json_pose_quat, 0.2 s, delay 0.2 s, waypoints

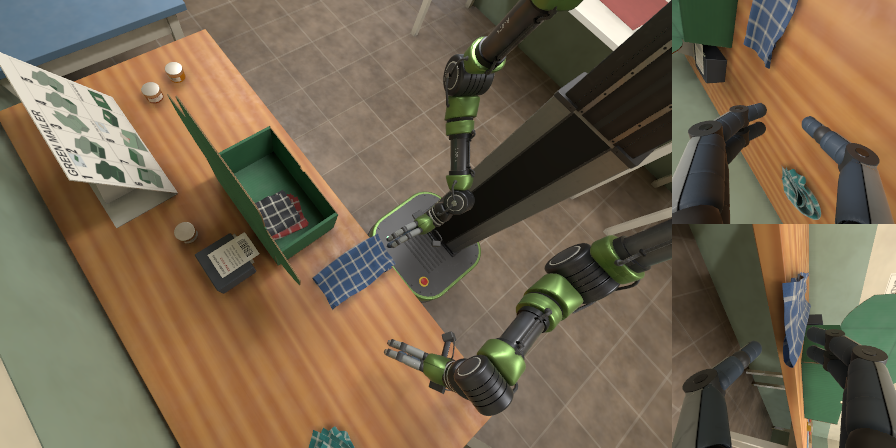R 372 -85 1, 96 -12 -23, 23 -3 97, 49, tips 0 -34 145, 12 33 146, -12 33 146. L 598 137 133, 32 -59 -74, -35 66 -67, 39, tips 0 29 146, 12 -27 147, -12 -28 147. Base. Camera 765 -52 934, -28 -19 -94, -79 60 12
{"right": {"position": [0.372, -0.085, 0.001], "rotation": [0.465, 0.590, 0.518, 0.410], "gripper": 0.049, "thumb": [0.000, -0.034, 0.145], "index": [0.012, 0.033, 0.146], "middle": [-0.012, 0.033, 0.146]}, "left": {"position": [0.598, 0.137, 0.133], "rotation": [0.087, -0.226, 0.906, -0.348], "gripper": 0.039, "thumb": [0.000, 0.029, 0.146], "index": [0.012, -0.027, 0.147], "middle": [-0.012, -0.028, 0.147]}, "base": [0.000, 0.000, 0.000]}

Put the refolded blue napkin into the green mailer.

{"right": {"position": [0.386, -0.089, -0.004], "rotation": [0.466, 0.584, 0.518, 0.416]}, "left": {"position": [0.598, 0.138, 0.133], "rotation": [0.083, -0.221, 0.907, -0.350], "middle": [-0.012, -0.027, 0.147]}}
